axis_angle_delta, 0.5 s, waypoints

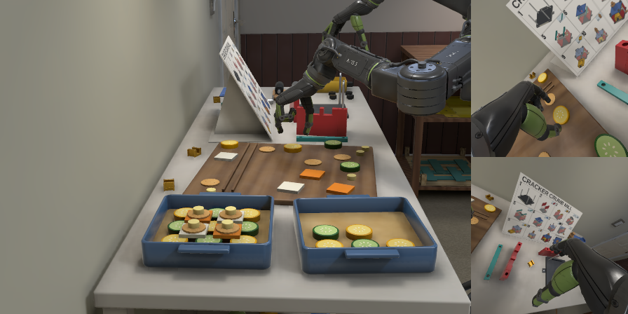R 421 70 1117, 0 0 -100, 100 0 0, 96, tips 15 -12 123, 21 106 124, 4 106 125, -13 107 122, -28 104 102. L 462 349 951, 0 -1 -100, -99 -14 0, 33, tips 15 -14 124, 15 -80 125, 6 -44 74, -10 -40 66, -21 -39 59. Base. Camera -110 1729 1367, 45 -84 -31, -88 -47 -2

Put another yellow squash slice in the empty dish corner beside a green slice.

right position: -0.1 0.0 0.0; rotation: 0.90 -0.41 0.13 0.1; thumb: 0.0 0.0 0.0
left position: 0.2 -0.4 -1.0; rotation: -0.40 -0.76 0.51 0.2; gripper: 3.3; thumb: 0.0 0.0 0.0; index: 0.0 0.0 0.0; middle: 0.0 0.0 0.0; ring: -0.1 0.0 0.0; little: 0.0 0.0 0.0
base: 0.0 0.1 0.0
